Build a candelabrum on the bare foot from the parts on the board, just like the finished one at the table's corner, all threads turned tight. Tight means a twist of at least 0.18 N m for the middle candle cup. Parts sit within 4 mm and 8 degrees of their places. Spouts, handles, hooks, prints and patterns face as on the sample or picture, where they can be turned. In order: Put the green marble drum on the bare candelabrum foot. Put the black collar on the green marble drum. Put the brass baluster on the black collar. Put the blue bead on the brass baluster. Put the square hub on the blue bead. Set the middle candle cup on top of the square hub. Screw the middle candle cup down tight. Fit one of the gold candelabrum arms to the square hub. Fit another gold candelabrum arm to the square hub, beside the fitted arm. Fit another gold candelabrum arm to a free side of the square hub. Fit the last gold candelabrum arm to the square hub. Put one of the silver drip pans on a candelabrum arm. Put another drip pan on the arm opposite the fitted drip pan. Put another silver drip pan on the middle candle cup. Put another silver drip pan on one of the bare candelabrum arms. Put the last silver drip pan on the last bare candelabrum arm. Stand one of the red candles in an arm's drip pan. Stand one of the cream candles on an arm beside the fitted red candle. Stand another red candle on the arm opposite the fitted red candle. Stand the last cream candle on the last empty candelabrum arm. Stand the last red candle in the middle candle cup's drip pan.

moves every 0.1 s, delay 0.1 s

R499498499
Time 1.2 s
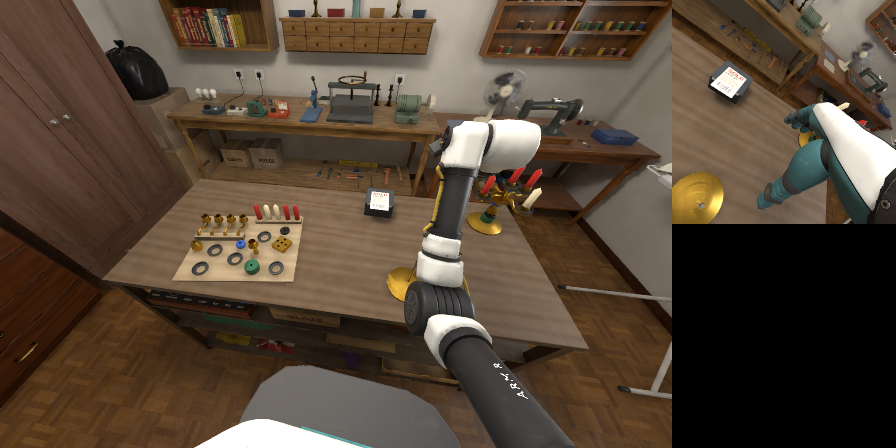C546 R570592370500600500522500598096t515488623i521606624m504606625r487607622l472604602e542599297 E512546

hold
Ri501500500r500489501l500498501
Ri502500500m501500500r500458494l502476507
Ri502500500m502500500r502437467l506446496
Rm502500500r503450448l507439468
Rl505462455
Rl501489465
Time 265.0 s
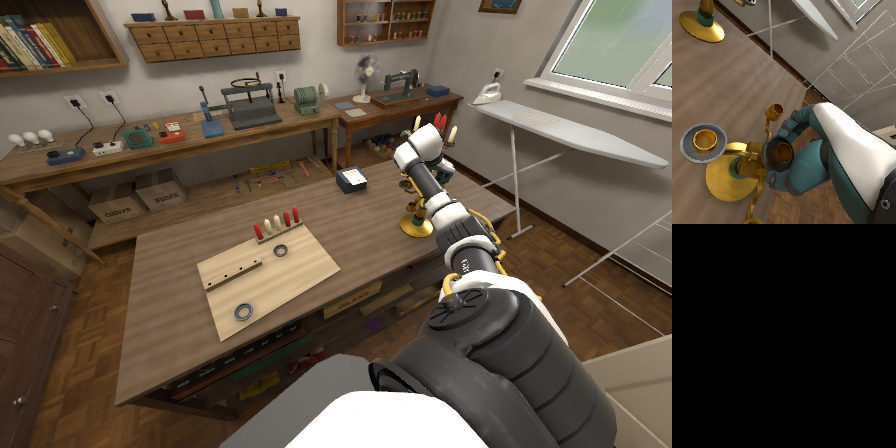C546 R581620419501600499589499546050t514513624i524577625m506578626r489543556l478541551e565591328 E463546

Rt501496500i500506500m500506500r500499502l500499501
Rt501497500r501497503l501498505
Rt501499500m500502500r500498506l501499504
R500497498t500501500r500499504l501498504
Rr500500503l501499504
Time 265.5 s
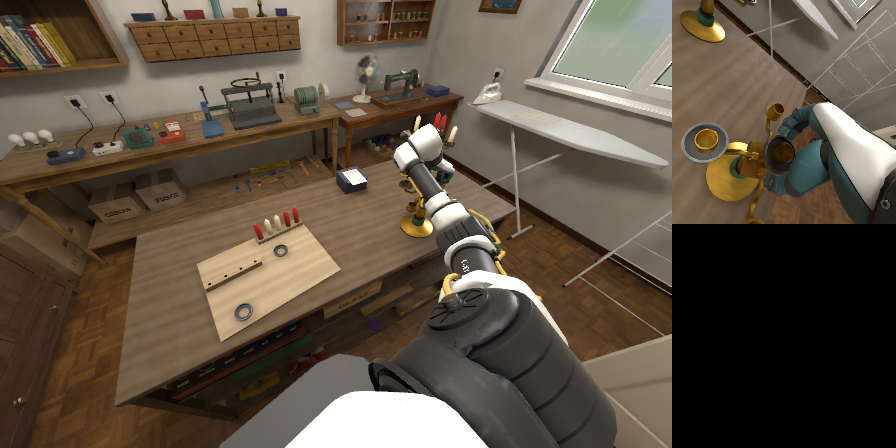C546 R581620418501600499589499546058t515510624i524583625m506583626r490540561l478540555e565591328 E463546

Rr500500502l501500504
Rr500500502
Rr500500502l500500502
Rr500500502
R499496498t500498500i500502500m501502500r500500502
R499485498
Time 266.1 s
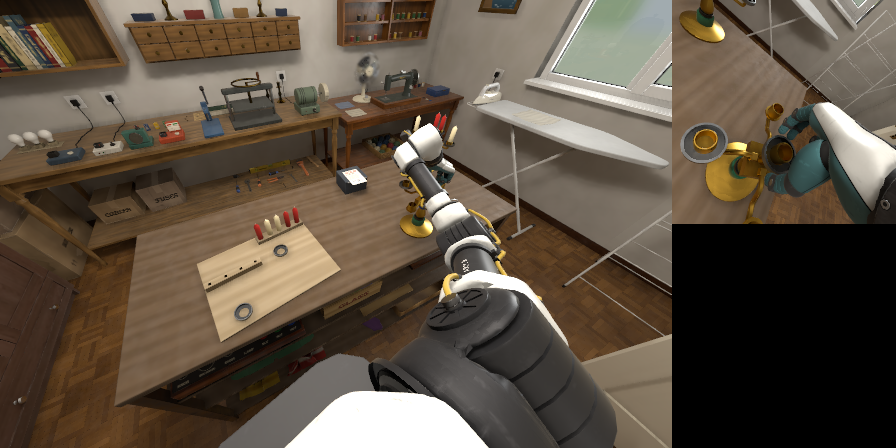C546 R581620418501600499589499546058t515511624i524583625m506583626r490540565l478539560e565591328 E463546

R495474497500498500500r500500501
R477472493500492500500
R455480487500484500500
R441491483500479500500
R437499482500477500500
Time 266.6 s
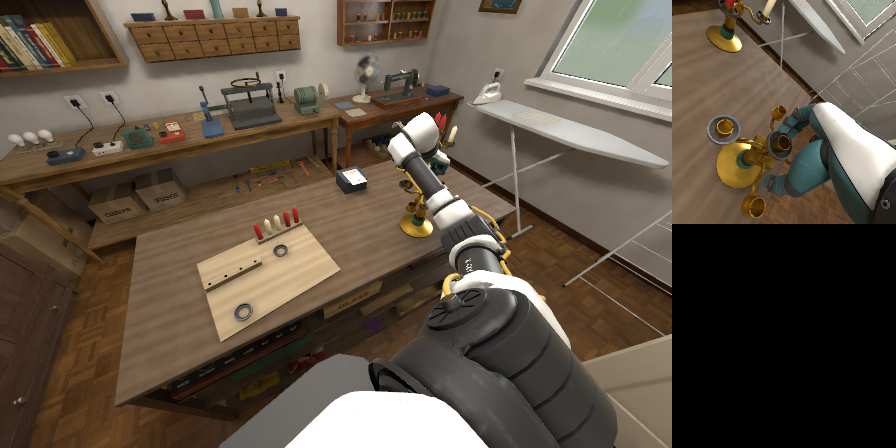C546 R567610415502600500579498561061t515509624i524585625m507585626r490540566l478539560e567591326 E463546

R434506482499476501500
R435510483499477501500
R436514484500477501500
R437517484500477501500
R438519483500477501500
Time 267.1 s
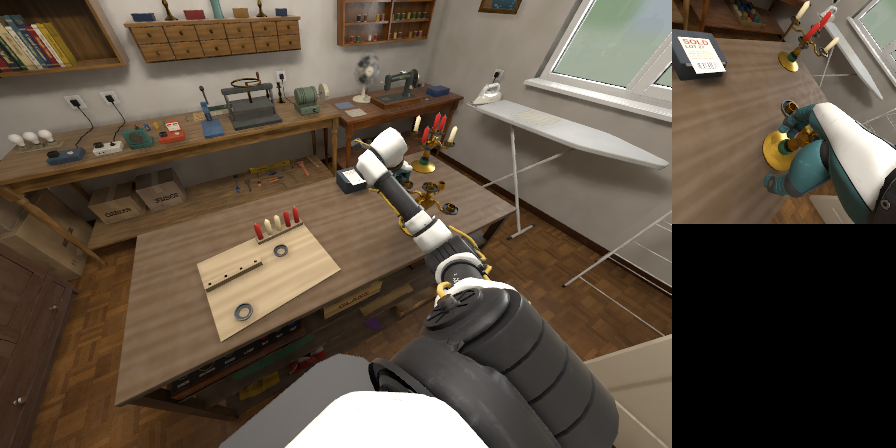C546 R536616407501600500549499587061t515509624i524585625m507585626r490540566l478539560e558605321 E463546

R438521483500477500500
R439523484500478500500
R440524484500479501500
R441525484500479501500
R442526484500479500500
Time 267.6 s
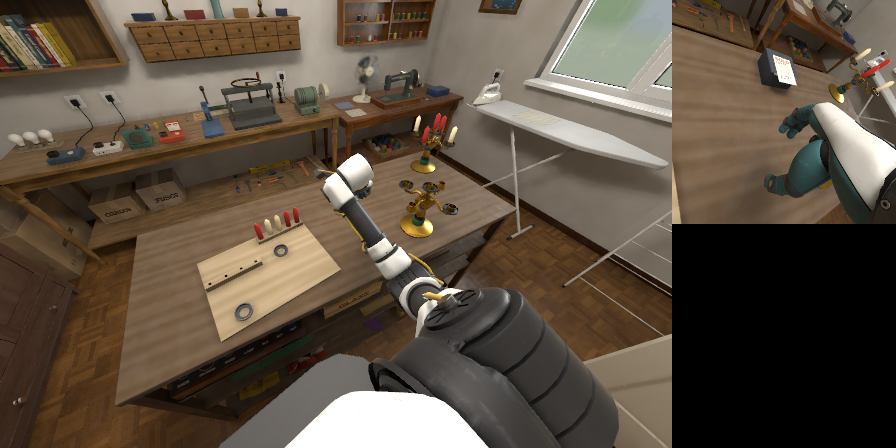C546 R505628399501600501513499599061t515509624i524585625m507585626r490540566l478539560e536619313 E463546

R442527484500479500500
R442527484500478501500
R442528484500478501500
R442527484500479500500
R442526484500479500500
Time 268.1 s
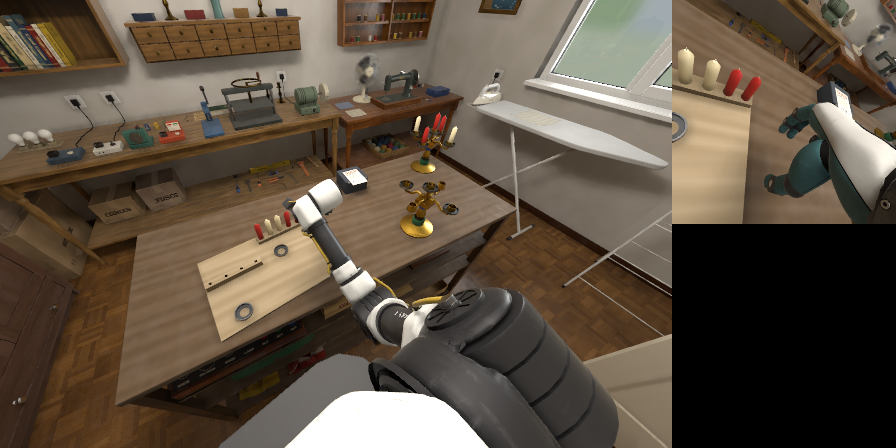C546 R477643392501600500476500597061t515509624i524585625m507585626r490540566l478539560e516624302 E463546

R441525484500479501500
R443523484500479501500
R445521484500480501500
R455515487500483501500
R467510490500488501500
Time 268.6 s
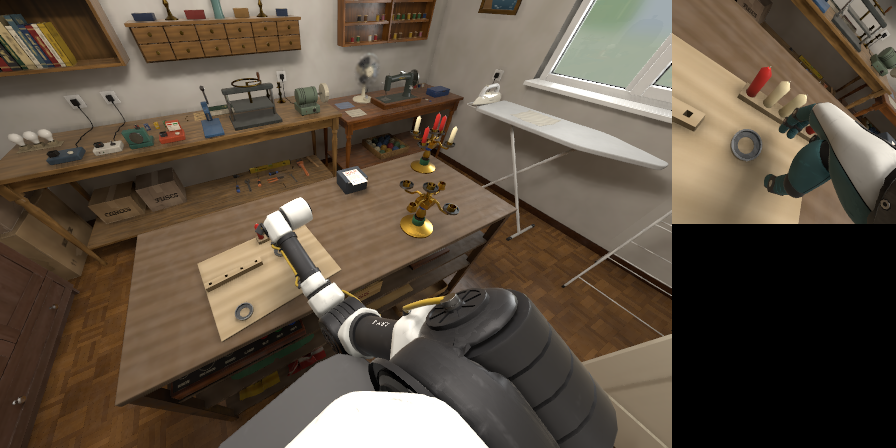C546 R449655385500600500444500583061t515509624i524585625m507585626r490540566l478539560e500622297 E463546

R482504495500494500500
R493501497500498500500
hold
hold
hold
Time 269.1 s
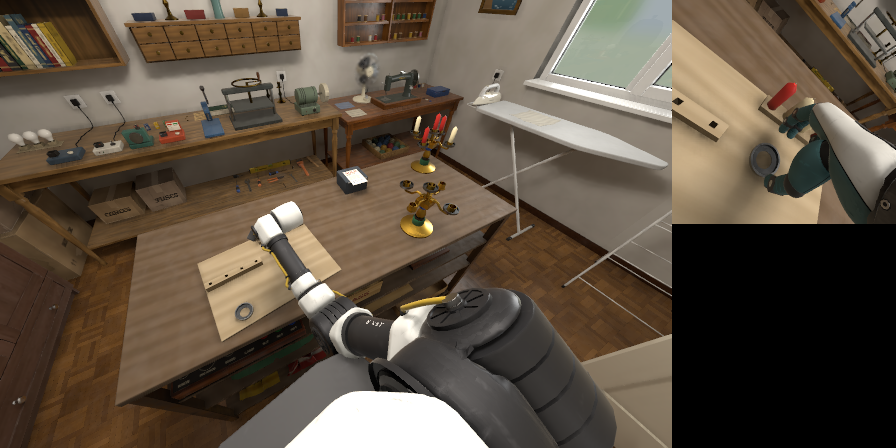C546 R445656384500600500439500579061t515509624i524585625m507585626r490540566l478539560e497621297 E463546

hold
R501511499
R501524499
R501529498
R500522499
R500512499
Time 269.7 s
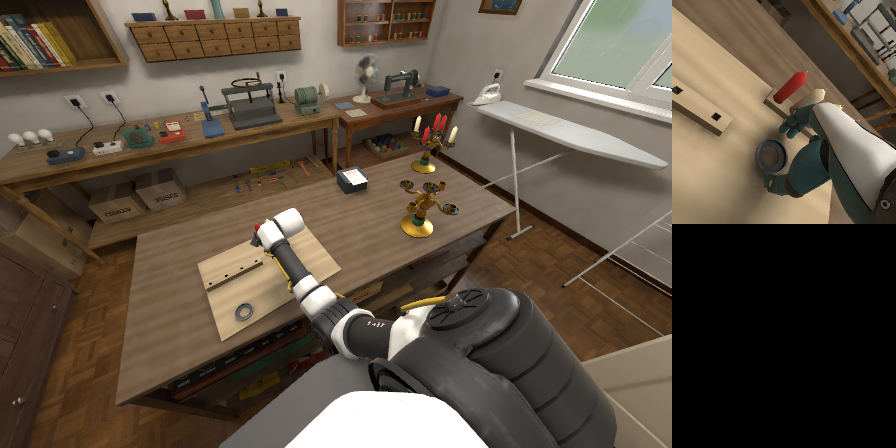C546 R445665384500600499439501580061t515509624i524585625m507585626r490540566l478539560e499622296 E463546

R500504499
hold
hold
Rt500505500i500490500m500495500
hold
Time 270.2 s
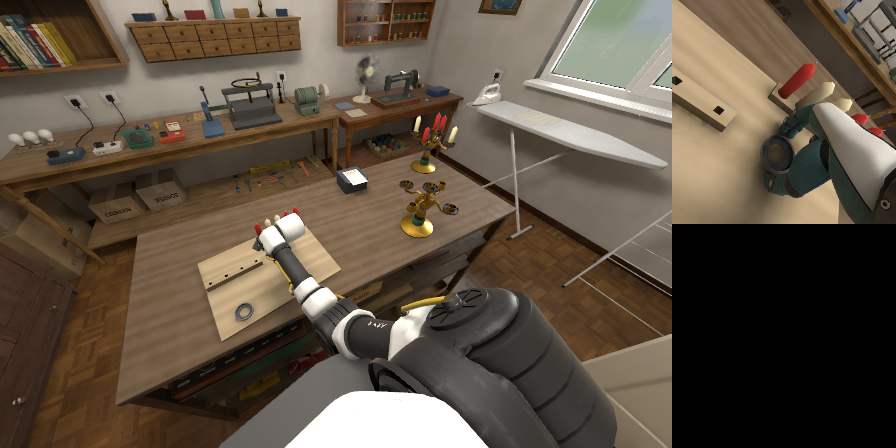C546 R445667384500600500439500580059t515510624i524583626m507585625r490540566l478539560e499622296 E463546

Rt500505500i500495500
Rt500499500i500499500m499495500
Rm499495500
Rm500494500
hold
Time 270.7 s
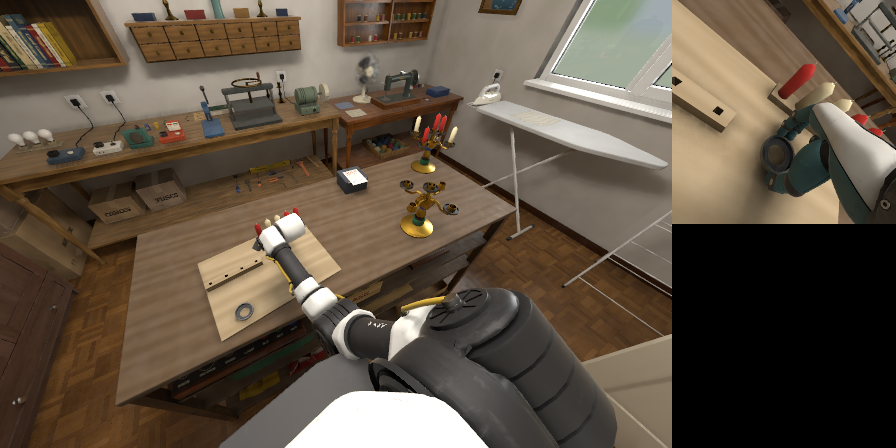C546 R445667384500600500439500580053t515511624i524577626m506581626r490540566l478539560e499622296 E463546

R500499498500500500500m500494500
Rt501509499i500495499m500496499
Rt502527495i499486497m499488496r500501498l501501498
R500499498t503542488i498479495m499482494r500500497
Rt504544485i498477494m499481493r500500497l501500497
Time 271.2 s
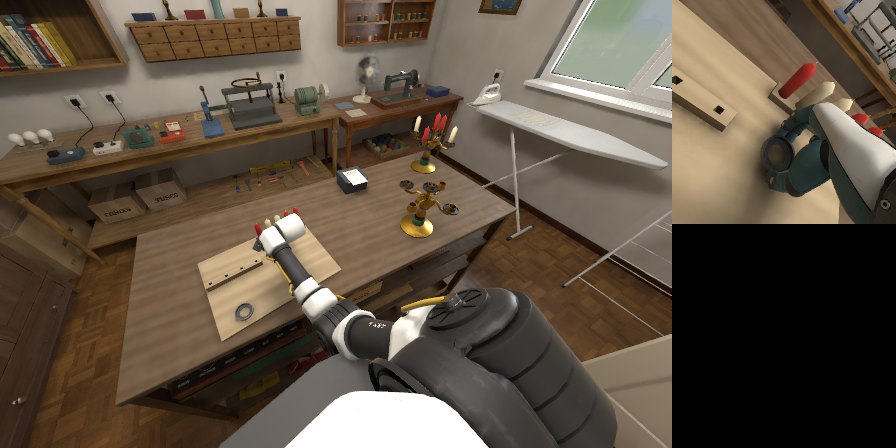C546 R445667384500600500439500580046t515515624i524575625m506576624r490541564l479540558e499622296 E463546

Rt504543486i497476494m500480494r500500497l501500497
Rt504539488i497478494m500481494r500500497
Rt503533491i498481496m500485496r500500497l500500498
Rt502526494i498485497m500488497r500500497l500500498
Rt501518497i499489498m500492498l500500498
